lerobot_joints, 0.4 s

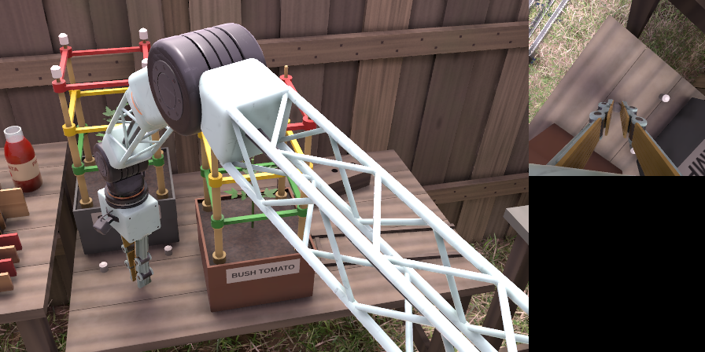R joints 34 73 64 0 43 -96, 855 -555 57, 1 0 -100, 88 -47 1, 18. Torso joints 166. Base. Camera 289 210 1000, 26 -77 -58, -95 -33 1
{"j1.pos": 34.0, "j2.pos": 72.6, "j3.pos": 63.9, "j4.pos": 0.3, "j5.pos": 42.7, "j6.pos": -96.1, "grip.pos": 10, "t1.pos": 166.3, "forward.pos": 0.0, "left.pos": 0.0, "turn_left.pos": 0.0}

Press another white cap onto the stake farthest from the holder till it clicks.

{"j1.pos": 34.9, "j2.pos": 64.6, "j3.pos": 70.9, "j4.pos": 0.3, "j5.pos": 44.4, "j6.pos": -97.0, "grip.pos": 0, "t1.pos": 166.4, "forward.pos": 0.0, "left.pos": 0.0, "turn_left.pos": 0.0}
